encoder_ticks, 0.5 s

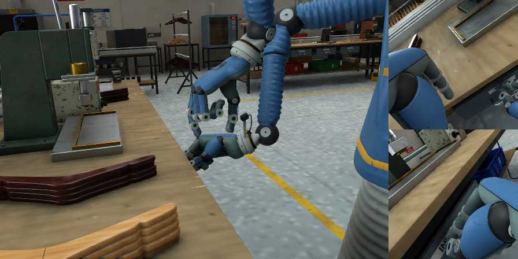R joints 85 -10 25 85 -3 64 44, 716 152 92, 40 79 -47, 89 -46 0, 0, tips 26 64 197, 31 86 200, 11 71 110, -18 66 97. L joints 131 7 29 126 -105 -57 153, 568 203 272, 0 0 -100, -74 -67 0, 48, tips 27 -24 198, 26 -126 200, 10 -70 119, -18 -64 106. Torso joints 246. Camera 86 1095 563, 50 -82 -28, -86 -51 -5
3021,1932,2334,3011,2015,2774,2551,0,26,64,197,31,86,200,11,71,110,-18,66,97,3542,2123,2383,3476,853,1401,3784,48,27,-24,198,26,-126,200,10,-70,119,-18,-64,106,246

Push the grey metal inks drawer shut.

3019,1930,2335,3001,2017,2768,2550,0,26,66,196,31,86,200,11,71,110,-18,66,97,3541,2123,2383,3476,853,1401,3784,48,27,-24,198,26,-125,200,11,-70,119,-18,-64,106,246
